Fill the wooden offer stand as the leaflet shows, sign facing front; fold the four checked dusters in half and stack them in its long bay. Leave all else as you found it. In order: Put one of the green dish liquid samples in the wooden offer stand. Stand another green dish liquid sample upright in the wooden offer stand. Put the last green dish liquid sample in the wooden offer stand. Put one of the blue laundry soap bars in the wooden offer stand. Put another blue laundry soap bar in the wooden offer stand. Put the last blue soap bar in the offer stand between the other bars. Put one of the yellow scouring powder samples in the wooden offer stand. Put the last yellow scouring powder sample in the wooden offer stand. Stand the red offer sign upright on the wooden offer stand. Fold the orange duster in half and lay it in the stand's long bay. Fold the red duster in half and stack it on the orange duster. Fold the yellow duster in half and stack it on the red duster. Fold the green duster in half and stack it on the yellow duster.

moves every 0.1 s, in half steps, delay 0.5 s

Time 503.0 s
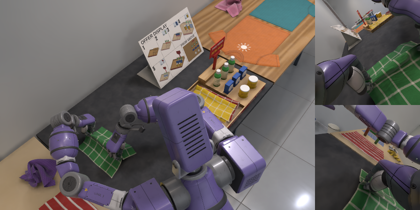C551 R447802422500600499434499425000t515544625i521557625m502551627r487548622e532760459 L410802456501600502434502425000t516470623i520456623m504458623r488453621e413770372

R537480491 L537480491
R538480492500500500500 L537480491
R540480492 L537480491
R538480492e531482510 L537480491
R538480492 L537480491
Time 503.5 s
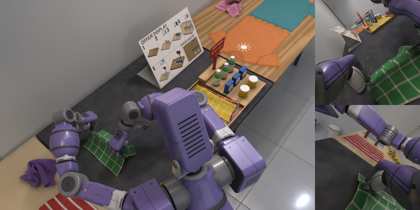C551 R451796422500600500434500425000t515544625i521557625m502551627r487548622e535757461 L414796455500600500434500425000t516470623i520456623m504458623r488453621e412769371

R538480492 L537478491
R538478492 L538478492
R539480490 L538480492e497488493
R538480492 L537482491
R540480492 L537480489
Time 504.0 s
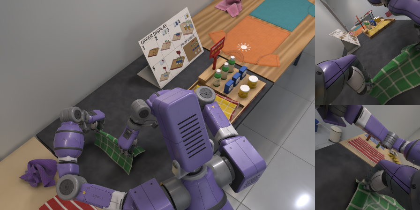C551 R462791420500600500434500425000t515544625i521557625m502551627r487548622e544754464 L424791453500600501434500424000t516470623i520456623m504458623r488453621e411768368

R538480492 L538480492
R534482493 L534482493
R530486494 L528484494
R522490494 L520488494
R513492497 L513492497
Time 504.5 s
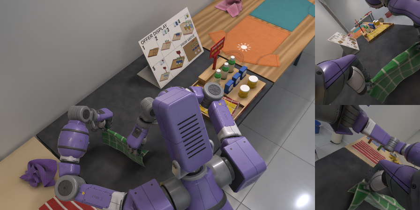C551 R472785417500600500434500425000t515544625i521557625m502551627r487548622e552751466 L434785450500600501434500424000t516470623i520456623m504458623r488453621e410766367

R507496497e504492499 L506496499
Re504490499 L502500500
hold
hold
hold
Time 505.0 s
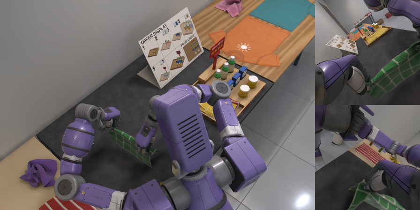C551 R481781415500600500434500425000t515544625i521557625m502551627r487548622e559749467 L443781448500600501435500424000t516470623i520456623m504458623r488453621e410764367

hold
hold
hold
hold
hold
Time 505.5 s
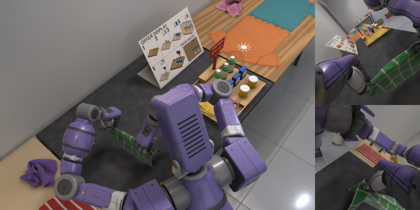C551 R482781415500600500434500425000t515544625i521557625m502551627r487548622e560748467 L444781448500600501434501424000t516470623i520456623m504458623r488453621e410764367

hold
B500499500
B500496500
B500491500
B500487501
B500483501
B501480501
B501477501
B501474501
B500471501
B500468501
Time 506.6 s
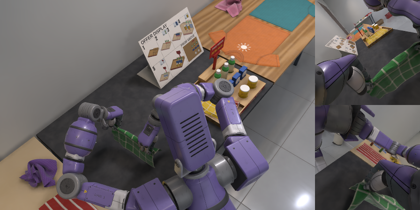C551 R485781417500600500434500424000t515544625i521557625m502551627r487548622e563748469 L447781450500600501435501424000t516470623i520456623m504458623r488453621e413764368

B501466501
B501465501
B501464501
B501463502
B501462502
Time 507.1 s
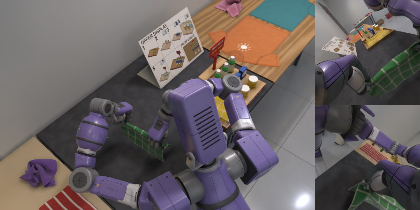C551 R496781423500600500435500424000t515544625i521557625m502551627r487548622e574748476 L457781456500600501435501424000t516470623i520456623m504458623r488453621e425764375

B501462501
B500463501
B500464502
B501464502
B501465501
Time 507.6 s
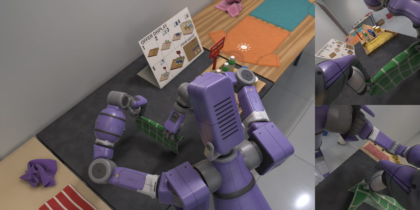C551 R511781432500600500435500424000t515544625i521557625m502551627r487548622e590748486 L472781464500600501435501424000t516470623i520456623m504458623r488453621e441764384

B501467501
B501470501
B500473501
B500476501
B500479501
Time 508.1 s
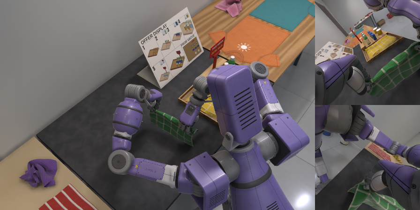C551 R529780442500600500436500424000t515544625i521557625m502551627r487548622e607748496 L491780475500600501436501423000t516470623i520456623m504458623r488453621e459764393

B501483501
B501487500
R498500500 B500491500
B500494500
hold
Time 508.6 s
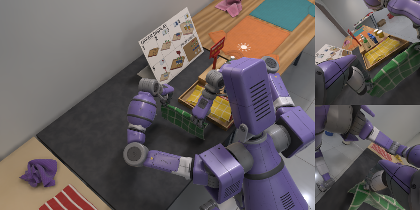C551 R542781450500600500436500423000t515544625i521557625m502551627r487548622e620748504 L503781482500600500436500423000t516470623i520456623m504458623r488453621e472764401

hold
hold
hold
hold
hold
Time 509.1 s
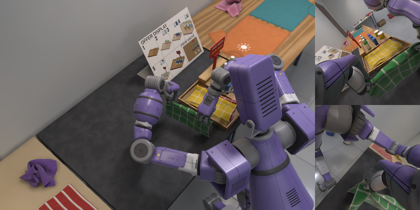C551 R548781454500600500436500423000t515544625i521557625m502551627r487548622e626748508 L510781486500600500436500423000t516470623i520456623m504458623r488453621e478764404

hold
R500500500
hold
L500500500
hold
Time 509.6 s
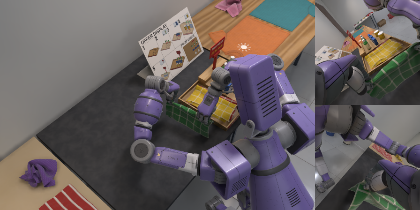C551 R549780454500600500436500423000t515544625i521557625m502551627r487548622e626748508 L510780486500600501436501423000t516470623i520456623m504458623r488453621e478764404

hold
hold
hold
hold
hold
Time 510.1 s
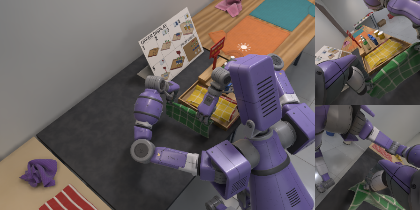C551 R548780454500600500436500423000t515544625i521557625m502551627r487548622e626748508 L510781486500600501436501423000t516470623i520456623m504458623r488453621e478764404

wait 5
R502504500 L502502502
R502508500 L502506502
R504514503 L505514505
R507518506500502500500 L507518507500502500500
R509524508 L509522508
R511528508500502500500 L510524510500502500500
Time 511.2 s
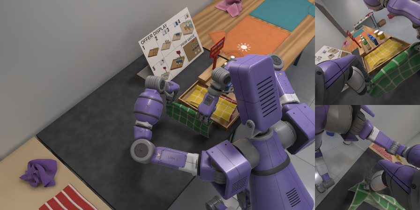C551 R548781454500600500436500423000t515544625i521557625m502551627r487548622e626748508 L510781486500600501436501423000t516470623i520456623m504458623r488453621e478764404

R511526508500502500500 L512524513
R512522511500502500500 L514520513500502500500
R516520513 L516518513
R519516516 L519516518
R521514519 L520512521
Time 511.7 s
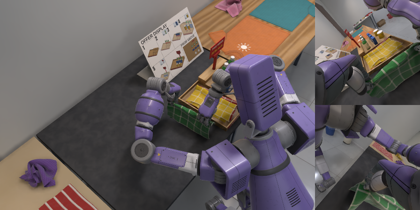C551 R550786455500600500435500424000t515544625i521557625m502551627r487548622e628750508 L512785488500600500435500424000t516470623i520456623m504458623r488453621e478766405

R521512519 L520510521
R522510521e533502501 L524508523
R526506524 L525506526
R527504528 L528504530
R527504528 L528504530
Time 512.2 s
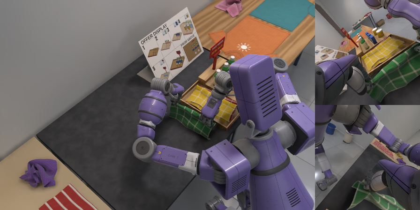C551 R554791459500600500434500425000t515544625i521557625m502551627r487548622e633755509 L516790492500600500434500424000t516470623i520456623m504458623r488453621e480768409

R527504528 L528504530
R527504528 L528504530
R527502528 L526504530e516490532
R525504528 L525504530e516492530
R523506527 L523504527
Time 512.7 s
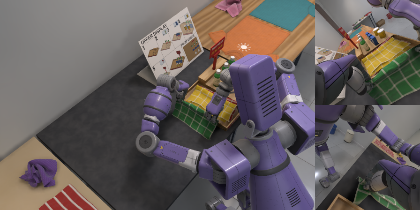C551 R561793466500600500434500424000t515544625i521557625m502551627r487548622e642757509 L523792499500600500434500424000t516470623i520456623m504458623r488453621e483769416

R523506527 L523506527500500500500
R525506528 L525506528
R523506525 L523506527
R522506523 L521506525
R520508522e526496493 L520506522
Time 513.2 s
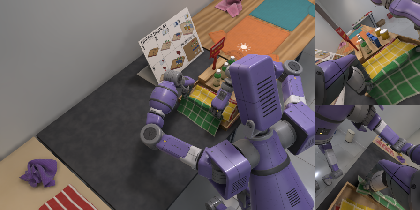C551 R567794473500600500434500425000t515544625i521557625m502551627r487548622e651759508 L530793506500600500434500425000t516470623i520456623m504458623r488453621e487768425

R520508522e526498493 L520508522
R518508522 L518508522
R518508520 L518508522
R518508520 L518506522
R518506520 L518506520
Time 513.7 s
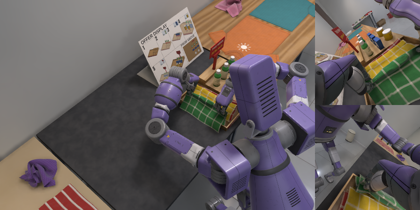C551 R574796480500600500435500424000t515544625i521557625m502551627r487548622e659761507 L537795514500600500434500425000t516470623i520456623m504458623r488453621e493769432

R519506518 L516506520
R517506518 L515506517
R515506517 L515506517
R515506515 L515504517
R515506515 L515504517
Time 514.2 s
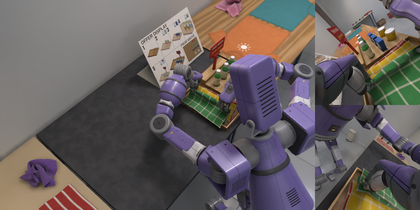C551 R579798486500600500435500424000t515544625i521557625m502551627r487548622e664762505 L542797520500600500434500425000t516470623i520456623m504458623r488453621e498769438

R515506517 L515504517
R515506517 L513504517
R513506515 L511504515
R510504512 L510504512
R507502507 L506502509
